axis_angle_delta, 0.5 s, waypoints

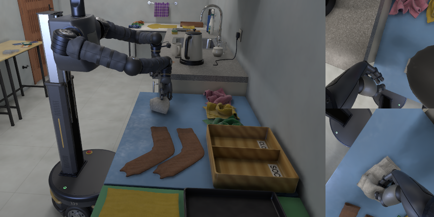R 506 -27 69, 9 -90 -44, -4 43 -90, 7, tips 16 38 123, 21 61 126, 4 60 125, -13 55 122, -28 57 109. L 421 164 146, -33 -58 -74, -42 -61 67, 6, tips 15 -37 125, 21 -57 125, 4 -57 125, -13 -58 121, -28 -60 109. Base. Camera 697 -1381 670, -12 89 -43, 99 15 2

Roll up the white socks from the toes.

right position: 0.0 1.7 -1.6; rotation: 0.99 0.10 -0.01 4.2; gripper: 0.0; thumb: 0.1 1.3 -0.5; index: 0.0 -0.9 -0.3; middle: 0.1 -0.3 -0.1; ring: 0.0 0.0 0.0; little: 0.0 0.0 0.0
left position: 0.0 0.0 0.0; gripper: 0.6; thumb: 0.0 0.0 0.0; index: 0.0 -0.1 0.0; middle: 0.0 0.0 0.0; ring: 0.0 -0.1 0.0
base: 0.0 0.0 0.0
